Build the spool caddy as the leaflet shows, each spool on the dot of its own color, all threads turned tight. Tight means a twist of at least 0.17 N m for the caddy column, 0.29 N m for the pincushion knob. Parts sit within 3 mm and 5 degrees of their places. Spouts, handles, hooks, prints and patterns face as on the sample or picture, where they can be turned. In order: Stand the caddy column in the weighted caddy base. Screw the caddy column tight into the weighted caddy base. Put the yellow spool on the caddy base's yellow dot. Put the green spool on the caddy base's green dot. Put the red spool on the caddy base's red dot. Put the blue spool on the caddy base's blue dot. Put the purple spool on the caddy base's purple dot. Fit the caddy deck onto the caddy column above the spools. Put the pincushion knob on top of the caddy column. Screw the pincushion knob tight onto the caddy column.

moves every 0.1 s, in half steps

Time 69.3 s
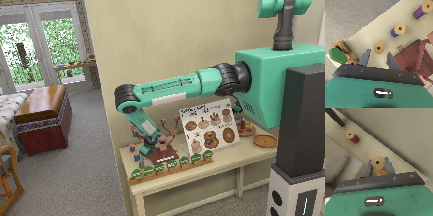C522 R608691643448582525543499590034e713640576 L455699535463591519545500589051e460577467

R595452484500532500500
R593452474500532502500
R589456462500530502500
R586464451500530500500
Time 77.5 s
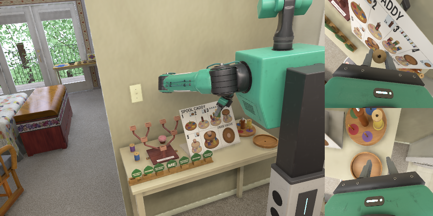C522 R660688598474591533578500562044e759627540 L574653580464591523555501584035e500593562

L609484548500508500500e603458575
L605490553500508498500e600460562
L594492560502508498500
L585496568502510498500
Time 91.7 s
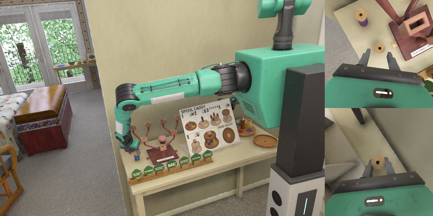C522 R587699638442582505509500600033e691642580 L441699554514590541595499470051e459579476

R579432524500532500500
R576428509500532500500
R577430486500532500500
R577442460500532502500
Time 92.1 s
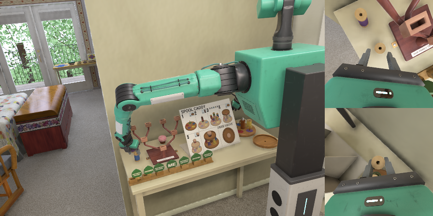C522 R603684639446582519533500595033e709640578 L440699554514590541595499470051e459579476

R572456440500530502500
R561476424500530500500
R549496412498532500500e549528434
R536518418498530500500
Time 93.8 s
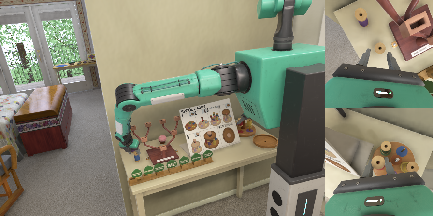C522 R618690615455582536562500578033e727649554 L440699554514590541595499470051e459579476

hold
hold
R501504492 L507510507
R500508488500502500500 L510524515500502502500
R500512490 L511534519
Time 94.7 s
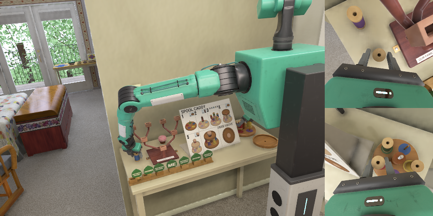C522 R618695613455582536563500578033e727650552 L443708558514590541595500469051e460584484

R502502500 L502504502
L502502500
hold
hold
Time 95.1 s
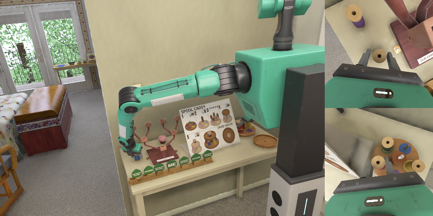C522 R618695613455582536563500578033e727650552 L442709559513590541595500469051e460585485

hold
R502506498
R502516498
R502520498
R502518498
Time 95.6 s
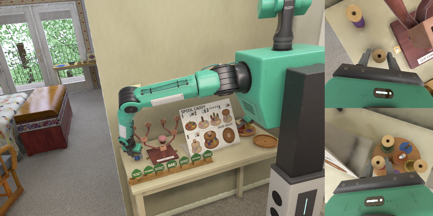C522 R618698613455582536563500578033e726651552 L442709559513590541595500469051e460585485

R504518497
R504518497
R502510498
hold
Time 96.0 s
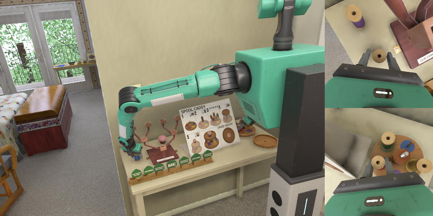C522 R618701613455581537563500578033e726651551 L442709559513590541595500469051e460585485

hold
R502502498498500498511 L502498500502500500460
L502496500502500500460
R502502498500500500500 L502496498500500500460
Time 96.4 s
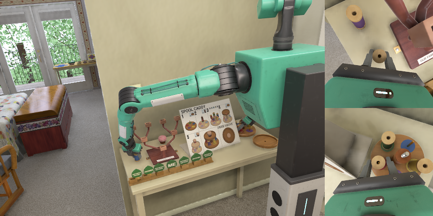C522 R618702613456582536563500578044e725652551 L442709559514590542595500469033e460585484

hold
R502484500 L505482495
R502460500 L506456489
R515442492498502498500 L512430476
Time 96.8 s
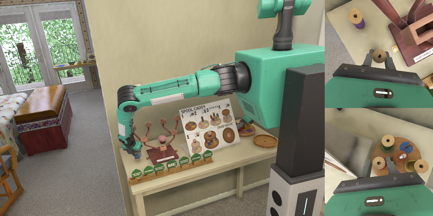C522 R618697613455582536563500578044e726651552 L443703557513590542595500469033e459582481

R539436480495508495500 L525410462500498500500
R566456468493512493500 L540402455
R586490456491514491500 L552406454500498500500
R600516452488516490500e568466465 L570420465
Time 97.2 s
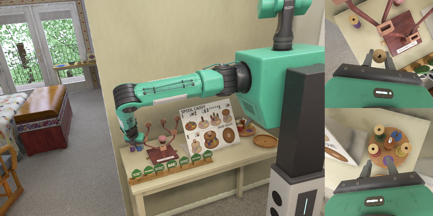C522 R633690606464586535570501572044e735646549 L452684548512590542596501471033e461574460

R602524452488516490500 L589436484500498500500
R600524452488514490500 L604454502
R600524452488514490500 L609468512500498498500
R594528455490514489500 L610474516
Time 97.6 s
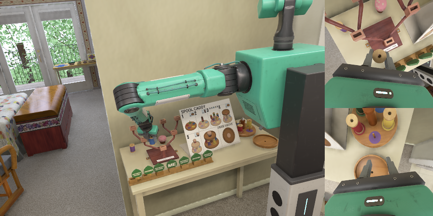C522 R654696596474592530577501563044e750637540 L473675549512590542596500472033e464571451

R583532459493514491500 L612478519502498500500
R564530468493512493500 L613482523500496500500
R543524479 L611486528
R524516488498502498500 L610488530500498500500
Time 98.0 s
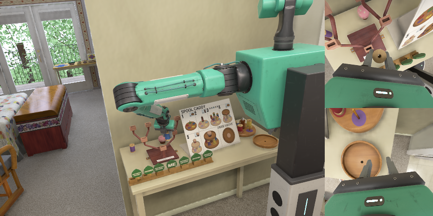C522 R666702590480594528581500558044e758631534 L496672554511590542596501474033e462572457

R515510494 L612490529
R509504495 L612490529500496498500
L610490530e488526597
L610490532e493524612
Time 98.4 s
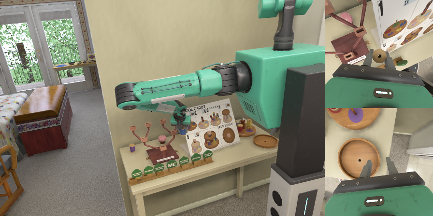C522 R667703589480594528581500558044e759630533 L520670561511590542597500475033e459577474

L608490534502498500500
L608492532500496500500
L608494534
L608494534500498500500e531538637
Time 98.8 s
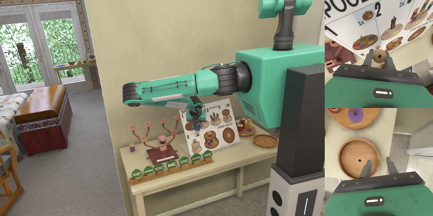C522 R667703590480594528581500558044e759630533 L543669569510590542597500477033e461584500

L608494534500498500500e543538637
L607494536502496500500e555540633
L607496536e566540628
L583494528
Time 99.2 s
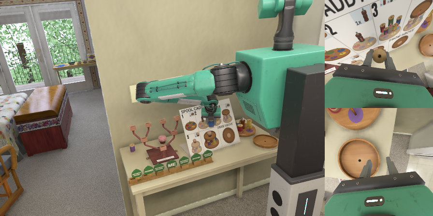C522 R667703590480594528581500558044e759630533 L565668577509590543598501479033e472593529

L542494512
hold
hold
L497500496
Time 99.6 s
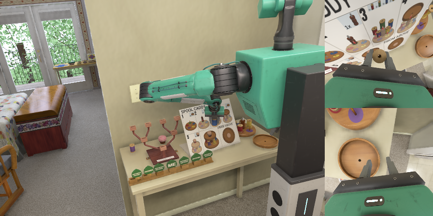C522 R667702589480594528581500558044e759630533 L568668578509590543598500479033e476594534

hold
R500500500
R498500500 L498502500
hold
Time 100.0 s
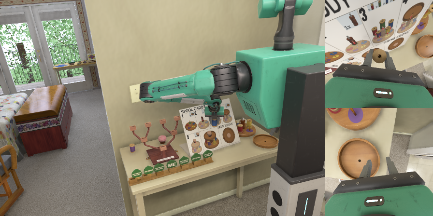C522 R667703590480594528581500558044e759630533 L568668578509590543598500479033e476594534

hold
hold
hold
L543498514500498500500
L588496531e572528588
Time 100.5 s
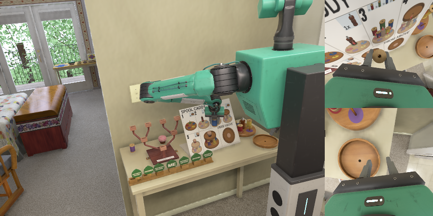C522 R667703590480594528581500558044e759630533 L568668579509590543598500480033e478596537

L609496540498496500500e593528605
L608496542e595524593
L606496543500498500500e597524580
L602494545502498500500e596520570
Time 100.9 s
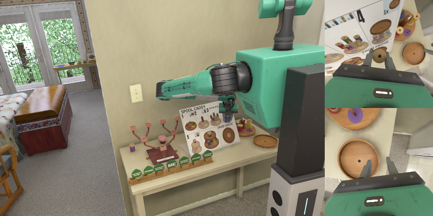C522 R667703590480594528581500558044e759630533 L593668589507590543598501482033e498602557

L600494547e599514564
L597496552502498500500e598510556
L594496559e594508546
L589496567500496498500e589504539
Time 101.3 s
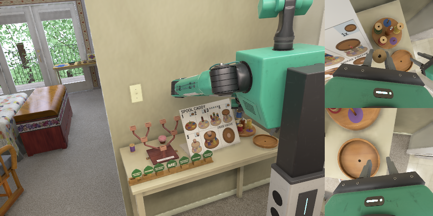C522 R667703590480594528581500558044e759630533 L614668601506590543599501483033e519604569

L577496577
L562496586502498500500
L537498598
L512508605
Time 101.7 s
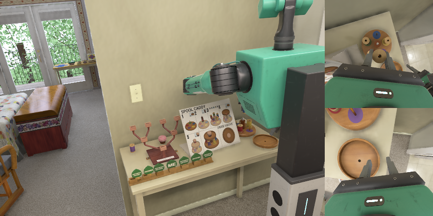C522 R667703590480594528581500558044e759630533 L628668616506590543599501485033e535604575

L496530604
L491552588
L491572562
L494580537
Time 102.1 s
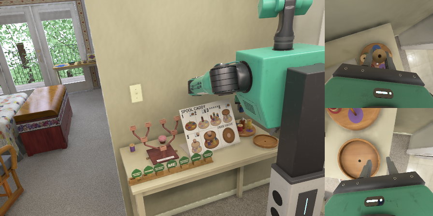C522 R667703590480594528581500558044e759630533 L628676637506590543599501485033e542607575

L495566517e523528492
L495544505
L494526499
L495514497
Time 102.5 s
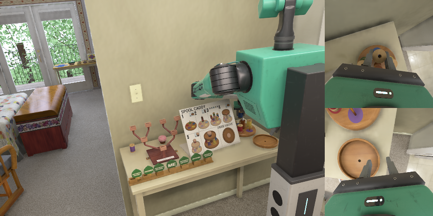C522 R667703590480594528581500558044e759630533 L628689640506590544599501485033e546612574

L498508498
L498508498
L498506498
L497502496
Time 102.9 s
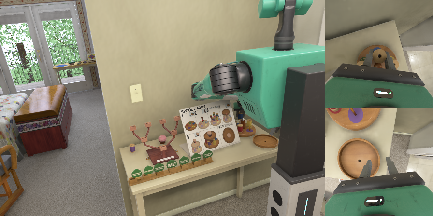C522 R667703590480594528581500558044e759630533 L627691640506590544599501485033e546613574

L499500496
hold
hold
L498498498
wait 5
R497498496 L497496496
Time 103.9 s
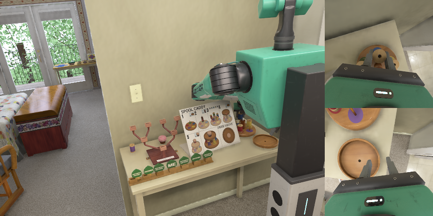C522 R667703590480594528581500558044e759630533 L627691640506590544599501485033e546613574

hold
R497498496 L497496496
hold
hold
L500504500500500498500
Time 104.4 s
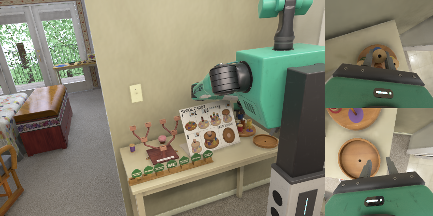C522 R667703590480594528581500558044e759630533 L627691640506590544599501485033e546613573

L499510504498500498500
L500514502
L500514500
L499516496
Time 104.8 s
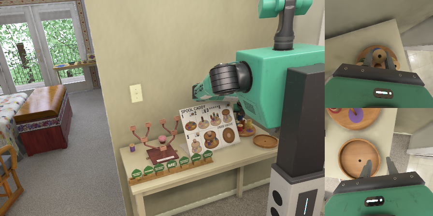C522 R667703590480594528581500558044e759630533 L627694641507590543599500485033e547614573

L497514496
L497508496
hold
hold
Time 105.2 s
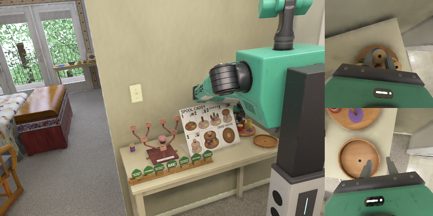C522 R667703590480594528581500558044e759630533 L627696641507590543599500485033e548616573

L499508496
L499516496
L500518498
L499518496
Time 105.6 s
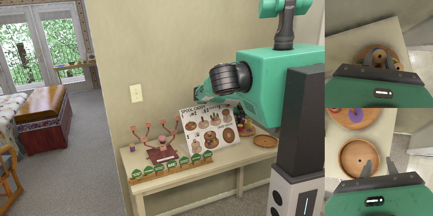C522 R667703590480594528581500558044e759630533 L627699641507590543599500485033e549617572

L497518496
L499516496
L500508498
hold
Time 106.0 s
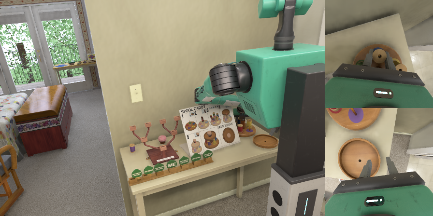C522 R667703590480594528581500558044e759630533 L627703641507590543599500485033e550619571

hold
L499498496500500500514
hold
hold
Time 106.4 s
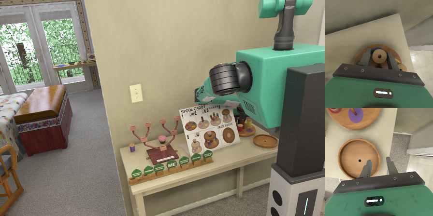C522 R667703590480594528581500558044e759630533 L627703641507590542599500485047e550619571

hold
L500482498
L498456498
L497426494
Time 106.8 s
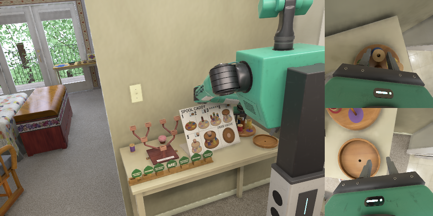C522 R667703590480594528581500558044e759630533 L627699641507590542599500485047e549617572

L496402486
L495396470e462448518
L494406444e455454511
L492428418500502500500e452470501
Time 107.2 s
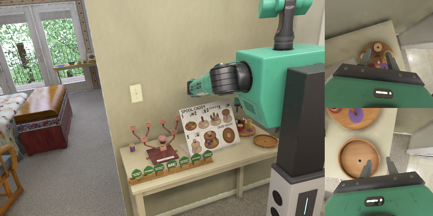C522 R667703590480594528581500558044e759630533 L627677633507590543599500485047e540607575

L491450400502504500500e448484494
L481468392502506500500
L469482391500508500500
L450488398500508500500
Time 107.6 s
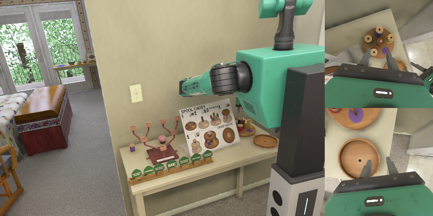C522 R667703590480594528581500558044e759630533 L622671611509589544598500480047e528605573

L433492407500508500500
L419494417500508500500e409492461
L410496427500508500500e408486455
L405496436500508500500e401482446
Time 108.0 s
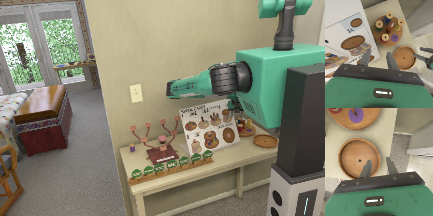C522 R667703590480594528581500558044e759630533 L605669595512589544597500474047e510604565

L402498438500508500500e399480436
L398498445500506500500e396476427
L397498449502508500500e398472416
L396498453502508500500e403468408
